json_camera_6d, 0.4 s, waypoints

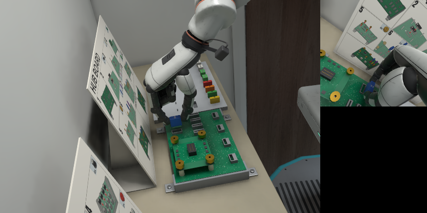R 36 28 828, 18 81 56, -98 19 4, 12, tips 22 42 176, 22 87 178, 10 64 89, -14 61 80, -31 59 73. Camera 561, -17 -81 -57
{"arm": {"position": [0.036, 0.028, 0.828], "rotation": [0.072, 0.562, -0.824, -0.981, 0.187, 0.041], "gripper": 0.012, "thumb": [0.022, 0.042, 0.176], "index": [0.022, 0.087, 0.178], "middle": [0.010, 0.064, 0.089], "ring": [-0.014, 0.061, 0.080], "little": [-0.031, 0.059, 0.073]}}

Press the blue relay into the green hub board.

{"arm": {"position": [0.036, 0.037, 0.823], "rotation": [0.073, 0.555, -0.829, -0.982, 0.185, 0.038], "gripper": 0.000, "thumb": [0.023, 0.054, 0.173], "index": [0.023, 0.074, 0.175], "middle": [0.010, 0.064, 0.089], "ring": [-0.014, 0.061, 0.079], "little": [-0.031, 0.059, 0.073]}}
